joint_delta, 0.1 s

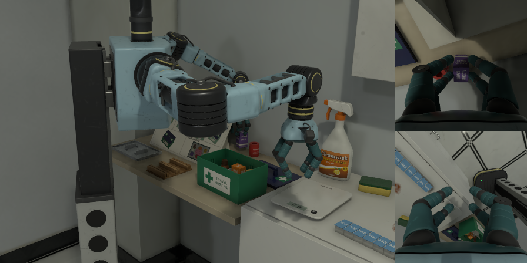R joints 73 89 -70 122 -89 93 43, 375 -370 252, 0 0 -100, -99 17 0, 29, tips 19 -23 131, 19 23 131, -19 23 131, -19 -23 131. L joints 95 61 -124 79 -81 62 116, 493 419 96, -1 0 -100, -19 98 0, 23, tips 19 19 131, 19 -20 131, -19 -22 132, -19 22 132. Torso joints 770. Base. Camera -83 -1276 669, 22 93 -31, 97 -23 0

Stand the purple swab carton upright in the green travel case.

R500501500501500500500501i500500500m500500500r500500500 L519520517526489538264501t500500500i500499500m500507498r500493498 B500500500
